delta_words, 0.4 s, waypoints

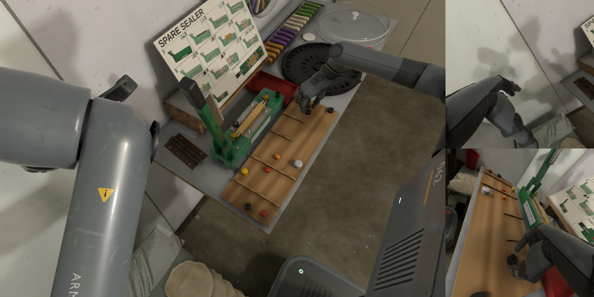R 272 774 694, 0 100 1, -94 0 -34, 16, tips 17 24 124, 25 68 125, 6 43 75, -13 40 66. L -244 348 209, 0 100 0, 85 0 -53, 96, tips 17 13 122, 29 -106 123, 6 -107 125, -18 -107 121. Base. Camera 1660, -6 83 56, 100 7 0

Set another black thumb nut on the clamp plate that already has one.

R down 11 tipaway 0 close 5t500505500i500497500m500500500r500500500 L away 1 B500500500
